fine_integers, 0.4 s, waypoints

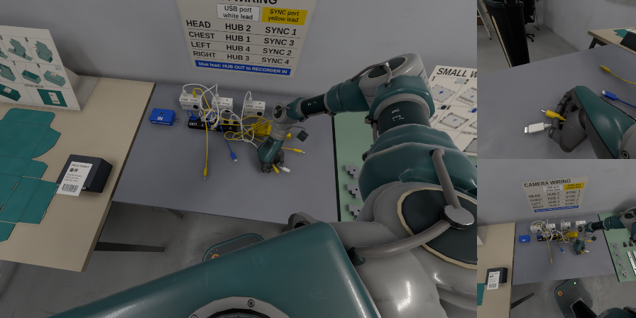R 348 -244 -3, -40 -20 -90, -24 97 -11, 0, tips 18 35 105, 19 57 107, 6 43 71, -10 40 62, -21 39 56. Base. Head -18 65. Camera 111 -23 741, 39 -13 -91, -31 -95 0
34755,-24434,-315,2895,-26885,2196,11,1784,3478,10547,1861,5660,10700,646,4317,7061,-963,4049,6249,-2068,3932,5599,0,0,0,-3165,11423

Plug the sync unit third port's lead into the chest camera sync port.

34732,-24466,-316,2900,-26878,2204,0,1831,4443,10110,2030,4747,10279,656,4317,6565,-959,4041,5826,-2109,4038,5278,2,8,-1,-3161,11422
